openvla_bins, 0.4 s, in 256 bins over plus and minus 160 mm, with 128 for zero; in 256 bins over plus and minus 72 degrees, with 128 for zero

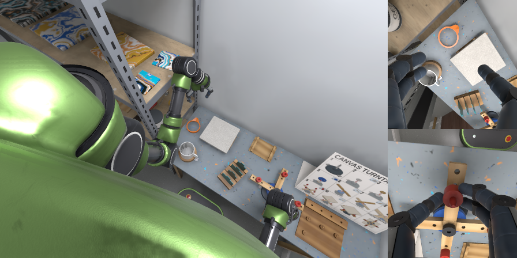R 387 396 766, 1 46 89, -92 -35 19, 19, tips 0 -20 145, 12 17 147, -12 17 147. L 24 -164 810, -5 38 92, 98 -18 12, 74, tips 0 46 145, 12 -45 147, -12 -45 147. Base. Camera 979, 0 -46 -89

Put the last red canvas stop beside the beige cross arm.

128 128 128 128 128 128 9 128 125 129 128 130 128 128 130 128 128 128 128 128 128 128 149 128 128 128 128 128 128 128 128 128 128 128 128
